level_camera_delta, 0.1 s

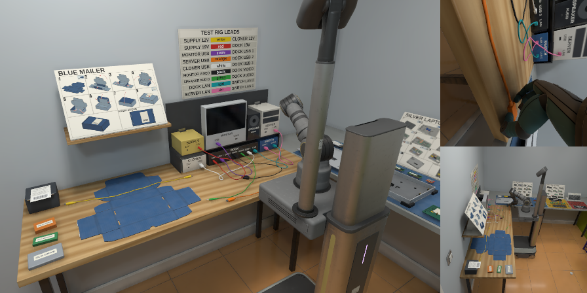R 535 755 1393, 50 82 29, -49 -1 87, 14, tips 14 21 90, 14 58 91, 5 37 63. Base. Camera 753, 0 40 92, 100 1 0

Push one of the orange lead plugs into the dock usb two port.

R501503500500500500497t501503501i500497501m500500499 B500500500
